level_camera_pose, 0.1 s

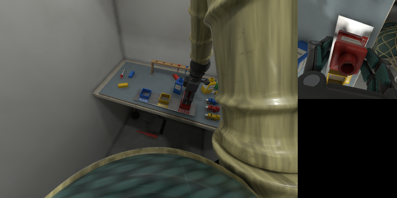R 239 533 468, 1 100 -1, -33 0 -94, 72. Camera 642, 0 76 65, 100 0 0
R560633367501600499467500406072

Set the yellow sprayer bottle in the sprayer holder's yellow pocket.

R560632367
